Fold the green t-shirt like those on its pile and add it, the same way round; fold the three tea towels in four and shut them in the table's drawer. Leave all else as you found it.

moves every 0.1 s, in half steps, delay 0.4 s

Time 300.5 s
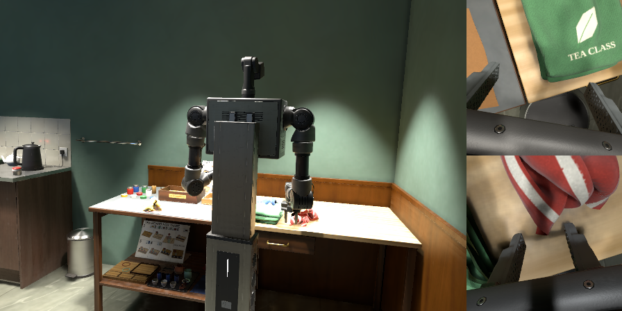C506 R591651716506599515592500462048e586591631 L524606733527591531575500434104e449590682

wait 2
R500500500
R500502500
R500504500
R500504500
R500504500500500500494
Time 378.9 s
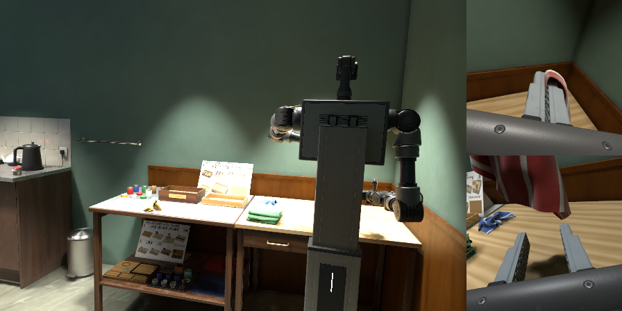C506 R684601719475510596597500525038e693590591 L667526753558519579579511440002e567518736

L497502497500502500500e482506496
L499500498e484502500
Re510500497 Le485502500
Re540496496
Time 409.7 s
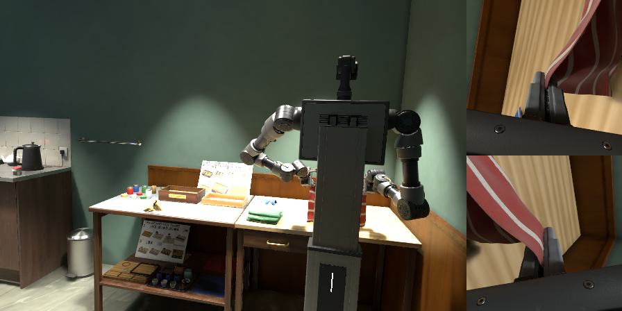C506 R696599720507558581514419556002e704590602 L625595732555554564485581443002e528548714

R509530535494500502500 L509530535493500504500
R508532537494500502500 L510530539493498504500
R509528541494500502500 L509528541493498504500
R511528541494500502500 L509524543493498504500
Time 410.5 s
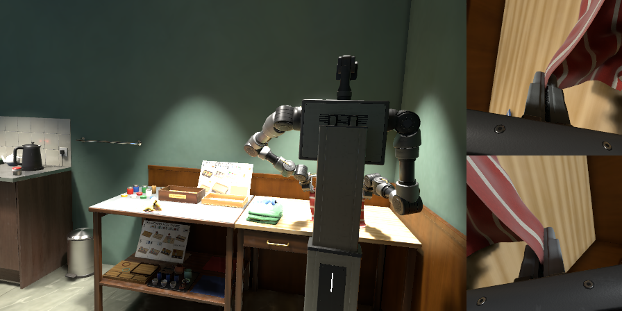C506 R700613736505565576516424564002e705589618 L629608748550562560483575436002e534537724

R511524541494500502500 L511522541495496503500
R510526539494500502500 L511522541495496503500
R510526539494500502500 L509524541495496505500
R510526539 L510526539495498505500
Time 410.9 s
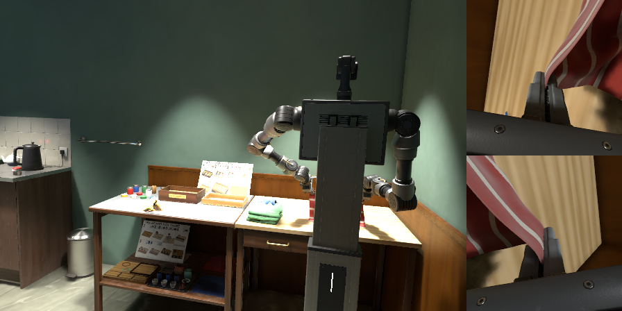C506 R703618745505568573517427567002e704588627 L631613757548566558482572433002e538536726

R510526539496500501500 L510526539497496505500
R510526537494500502500 L510526539497496505500e541504506
R508520529 L508520531497496505500
R505514519 L506512521
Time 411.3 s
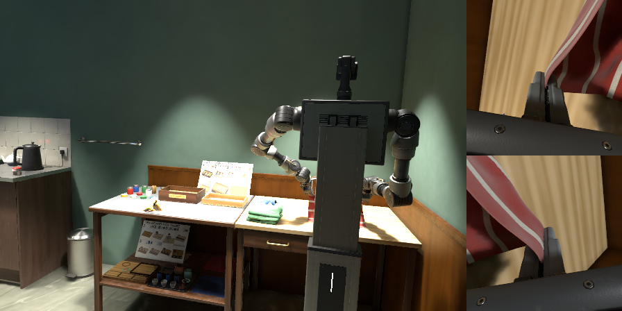C506 R705624753504571570517430569002e704585637 L633618765544569557482569430002e544537727

R503508510 L502506508499498502500
L499500502
hold
L500500500
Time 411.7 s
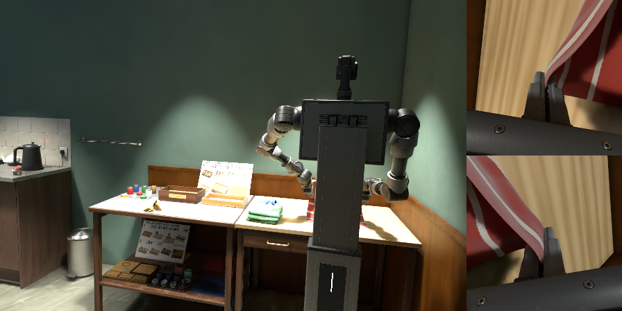C506 R707629761503573568518433572002e705581646 L635623773541572557482567428002e551538728

hold
hold
hold
R498502494 L498504492502500499500
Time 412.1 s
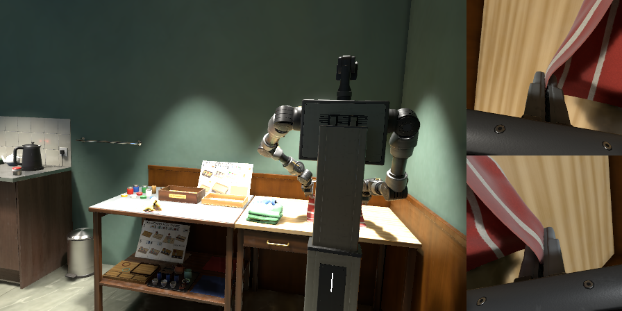C506 R707630762503573568518432571002e705580648 L636624774539572556481566428002e553539728

R497506488502500499500 L494510485504502499500
R495510483504500499500 L492516477504502499500
R495510481504500499500 L490518471506502498500
R494512479504500499500 L491520467505500497500
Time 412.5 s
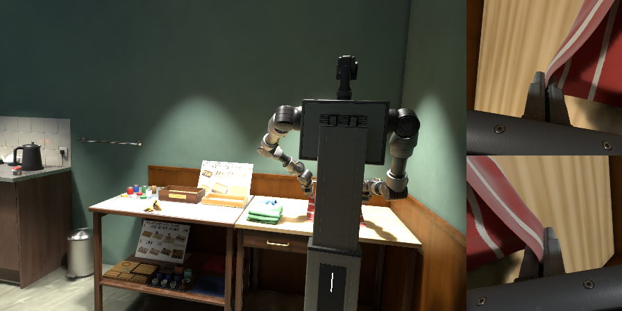C506 R707630762503573568518433572002e705580648 L636624775539572557482567428002e553539728

R494514479506500498500 L492520469505500497500
R494516477506500498500 L492520469505502497500
R496516476506500498500 L492522469506502498500
R494516479 L492524471506500498500
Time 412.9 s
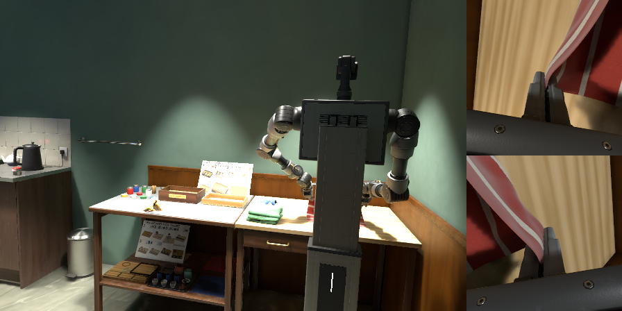C506 R706632759504572570518431570002e704582644 L634627769541570559481569430002e551541726

R495518481504500499500 L492526471505500497500
R495520481504500499500 L493526473e503518489
R495522481504500499500 L493526473504502499500
R495520481504500499500 L493524473506502498500
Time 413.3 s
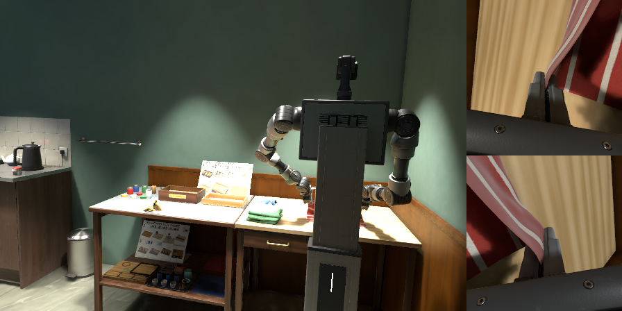C506 R705635754504569572517428567002e704584638 L632632763542567561482572433002e549545724

R495522481504500499500 L492526471
R495520481504500499500 L492526471503500497500
R495518481504500499500 L493524473503500497500
R495516483504500499500 L492522477504500499500
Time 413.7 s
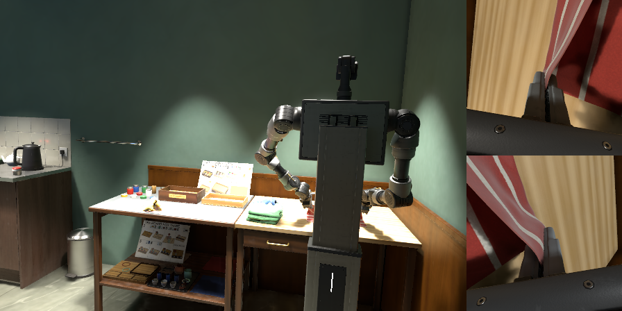C506 R704639750505567574517426565002e704586634 L631637758544565562483574435002e549549721

R497512488 L496514485
L500508492502500499500
hold
L500500500
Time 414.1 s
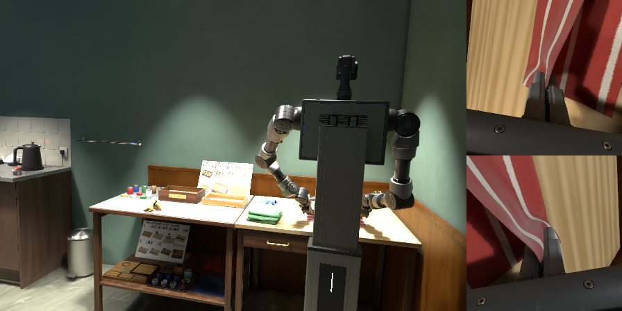C506 R703643746505565576516424563002e703587630 L629642752545562564484576437002e549554717

hold
hold
hold
R499508490502500499500 L497508488
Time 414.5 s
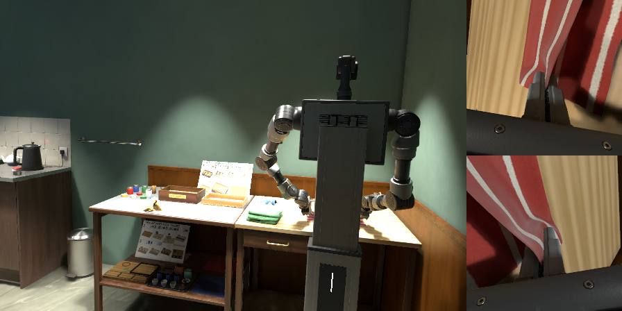C506 R703645745505564577516424563002e702587629 L629644750545562565484577438002e550557716

R498514478504500499500 L494516479501502498500
R497518472504500499500e489508472 L492518471e491528475
R497514474504502499500 L492518471503502497500
R495516474504502499500 L493518473
R496516476504500499510 L495518474504502499510
R498510486502500499507 L498510484502500499507
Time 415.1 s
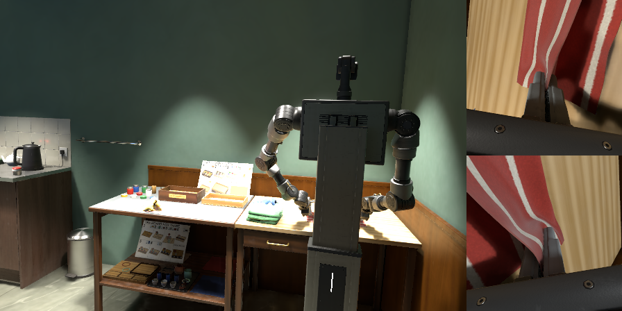C506 R703646744506564577516423562002e702588627 L629645749545562565484577438002e550558715

R503498497502500499513 L499500496502500499513
R503492503 L501494504
R501494502 L499494502
R497496490 L497496497
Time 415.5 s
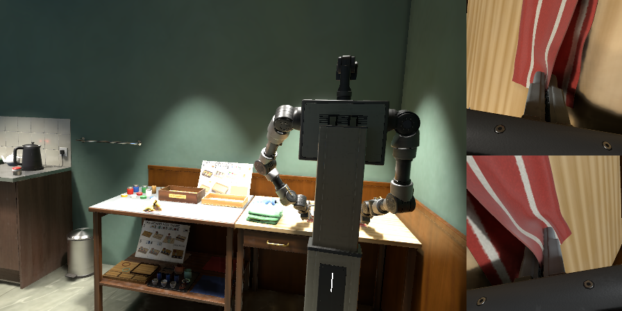C506 R702649738506561579515421560002e700589622 L627649743547559565484578440002e549563710

R497498474 L493498487499502498500
R497500466 L491498480
R497498466 L491498480499502498500e483506490
R495500466 L492500479499502498500
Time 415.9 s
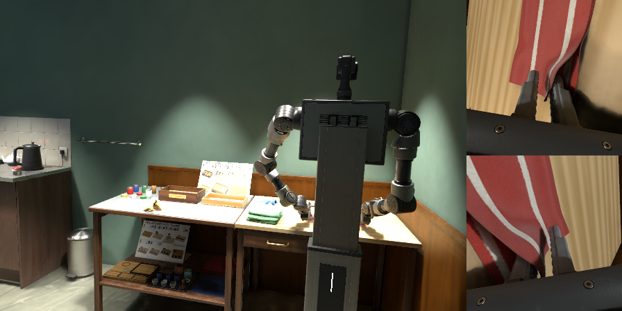C506 R702649738506561579515421559015e701589621 L627649742547559566484579441015e549563710

R495500466 L491500482499502498500
R496500468 L492498484499502498500
R496498468 L491500482499502498500e482506488
R495500466 L492500479499504498500e479508483
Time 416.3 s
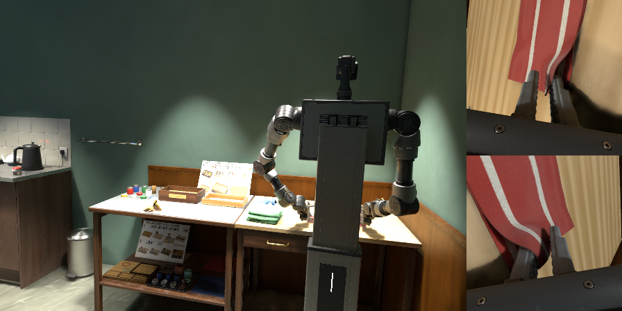C506 R701648732507561579515421559015e701590615 L625648739549558565484579441015e546563709

R495498464 L491496480e477506483
R493488458498500501500 L488486478495504497500
R494478452496500501500 L487480474491506496500
R495472448494500502500 L485474473489508497500
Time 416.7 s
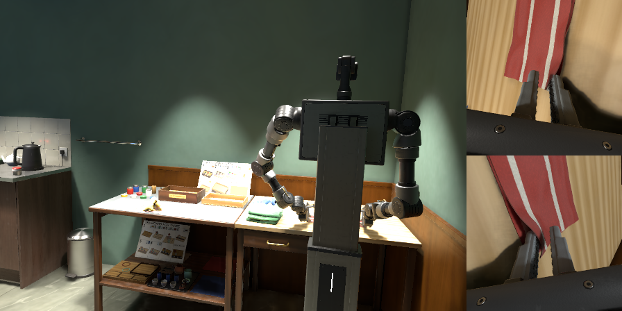C506 R701648725507561579515421559015e701591608 L623648736550558564485579440015e544564707

R493474450 L485474475491508496500
R496482468498500501500 L490482484
R497494488 L497494495498502499500
R500500500
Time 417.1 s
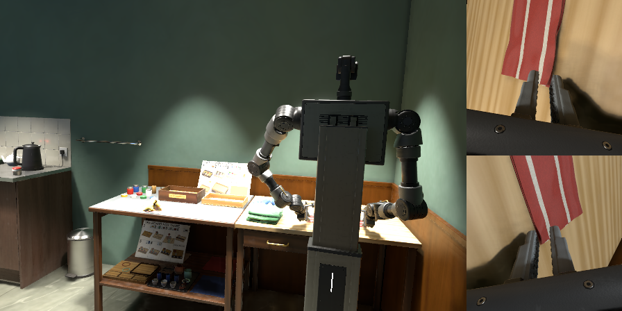C506 R699647718506561579516422560015e701590599 L622646732553559561484577439015e538563706

hold
hold
L501498498
L502500491
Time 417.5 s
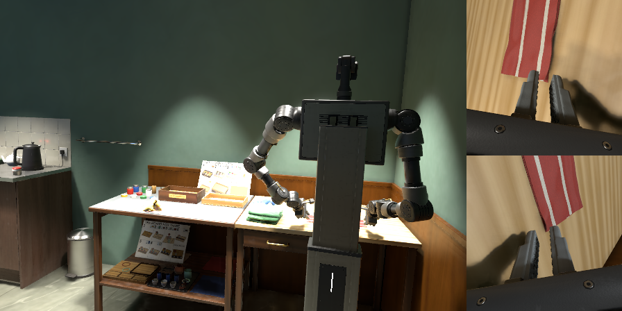C506 R698642709506563577516423562015e702589592 L619642727556561555483574435015e533560707

L505502480498498499500e496512486
L506502469495498497500e489520472
L508500459495498497500e481528459
L506498451495498497500e476532446
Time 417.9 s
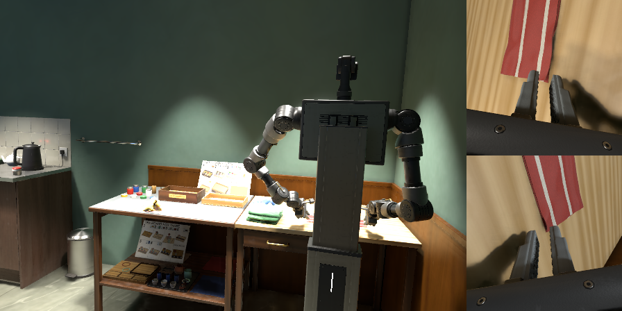C506 R698642710506563577516423562015e702589592 L619642727557561555483574435015e533560707

L502496446493496498500e471536435
L495492448494494500500e466534426
L487490452496494501500e464534416
L478488456498494501500e460530409
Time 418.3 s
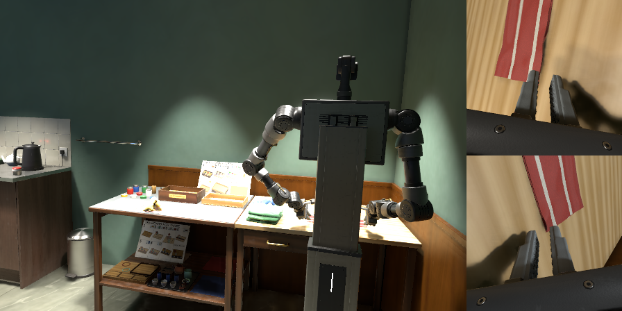C506 R698642710506563577516423562015e702589592 L620642722557562554485573433015e531564702

L468486463499492502500e457524406
L455486470500492506500e456516404
L447484479502492508500e457506408
L440486485504492509500e458500412
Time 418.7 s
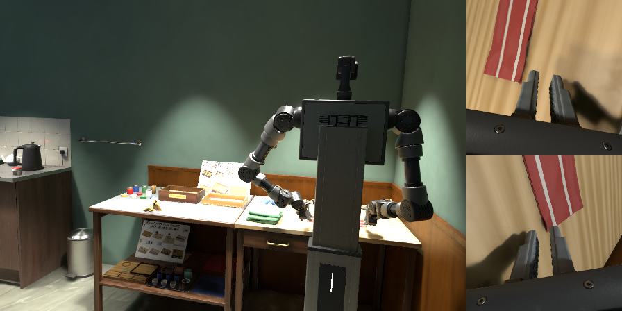C506 R698642710506563577516423562015e702589592 L620641711555564553487570429015e524571687

L437486490505494511500e461494415
L436486492505494513500e466490424
L438486493505496513500e469488436
L447488495505496511500e474488447
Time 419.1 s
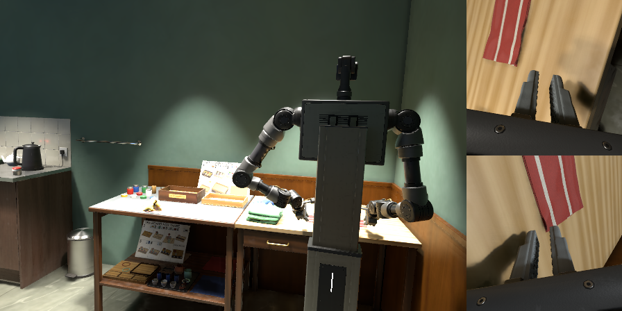C506 R698642709506563577516423562015e702589592 L611638705550566556488569428015e515574668

L458490499504498509500e481488458
L469492500503498505500e488492470
L484496500501498504500e494496483
hold
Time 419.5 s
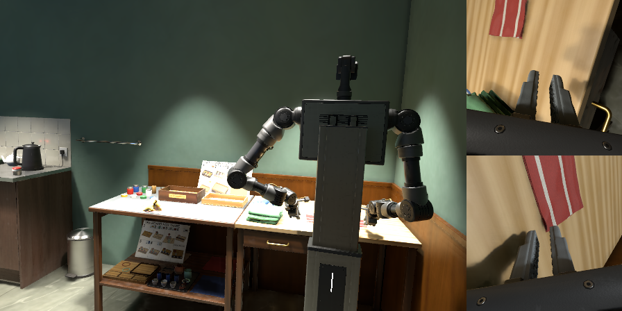C506 R698642710506563577516423562015e702589592 L600635703543568559486570430015e507572653

L500500500
hold
hold
hold
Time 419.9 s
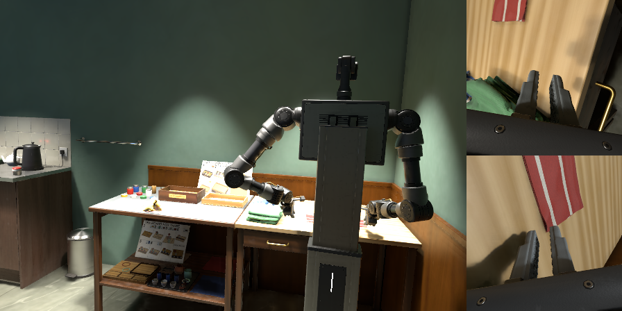C506 R698642710506563577516423562015e702589592 L591634702538569562482571431015e504570647

L501502498502500499500
L503508495503500497500e507506473
L503514489505500497500e515512446
L497522482507498496500e521512422
L487530472508494498500e528510402
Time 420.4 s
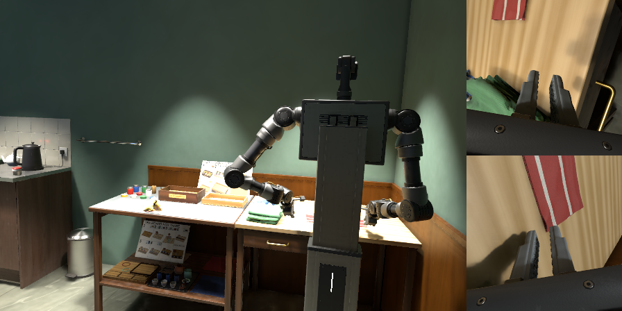C506 R698642710506563577516423562015e702589592 L591634702537569562482570431015e504570647

L468538463509492502500e532500386
L448546452507490504500e535490371
L428550438506488509500e535478367
L412546426503488512500e537468373
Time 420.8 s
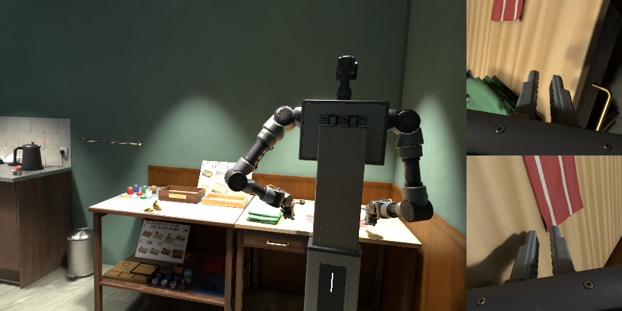C506 R698642710506563577516423562015e702589592 L591637700538566565485574434015e507572637

L406542417502488514500e536458383
L410534418500490515500e530458403
L426524430499492513500e526464427
L446514452500494508500e518474452
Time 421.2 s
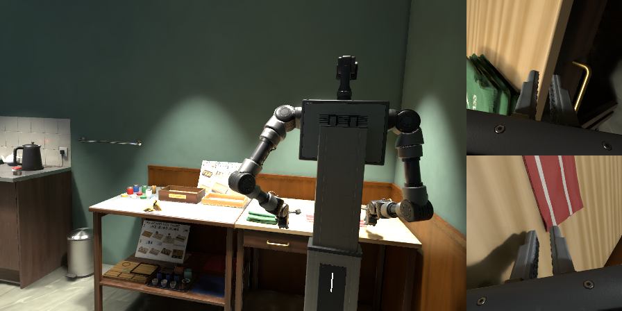C506 R698642710506563577516423562015e702589592 L579647689531564570486576437015e513570612

L473508476499496504500
L492504492
hold
hold
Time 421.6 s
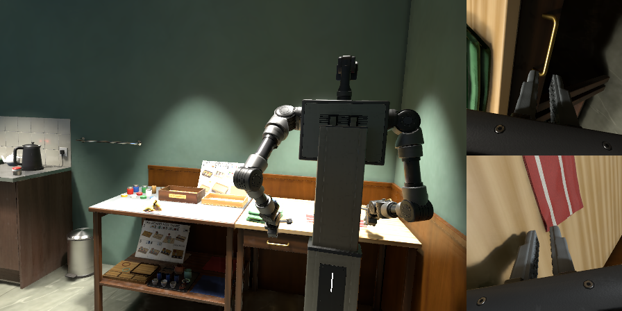C506 R698642709506563577516423562015e702589592 L562653674520567572483575436015e519562592

hold
L505506511502500499503
L509516520502500499506
L515528533502498499500
L519534541
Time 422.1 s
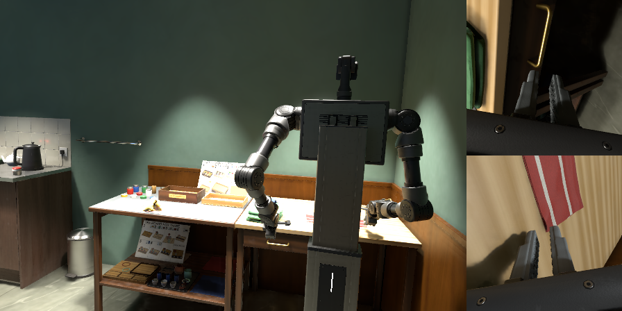C506 R698642710506563577516423562015e702589592 L560654672519567572483574435015e520560589

L522538544502498499500
L521538542502500499505
L519536542502498499500
L520536544
